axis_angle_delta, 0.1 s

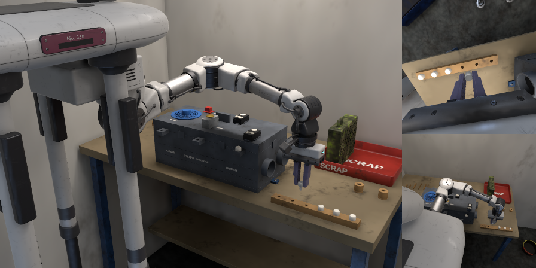R 576 -372 78, 0 0 -100, -8 100 0, 16. Base. Camera -447 -881 670, 70 61 -37, 65 -76 -2

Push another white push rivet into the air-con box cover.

position: -0.3 3.6 3.4; rotation: 0.65 0.75 -0.05 0.2; gripper: 0.0
base: 0.0 0.0 0.0
